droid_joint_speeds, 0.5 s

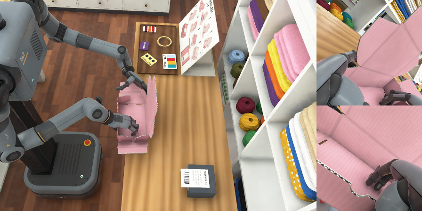R joints -11 13 -40 110 -23 -61 42, 448 -77 835, 7 1 -100, 100 4 7, 72, tips 17 1 123, 27 88 125, 6 91 124, -16 83 121. L joints -2 28 -16 96 104 -48 8, 480 75 892, -20 -97 -14, -97 18 15, 96, tips 17 37 106, 32 -129 106, 6 -131 107, -21 -132 104. Torso joints 745. Base. Camera 552 -704 1991, 4 55 -83, 100 1 5

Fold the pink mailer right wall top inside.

[0.00, 0.00, 0.00, 0.00, 0.00, 0.00, 0.00, 0.27, 0.000, 0.000, 0.000, 0.000, 0.000, 0.000, 0.000, 0.000, 0.000, 0.000, 0.000, 0.000, -0.29, -0.45, 0.18, -0.05, 0.18, 0.24, -0.68, 0.00, 0.000, 0.000, 0.000, 0.000, 0.000, 0.000, 0.000, 0.000, 0.000, 0.000, 0.000, 0.000, 0.000, 0.000, 0.000, 0.000]
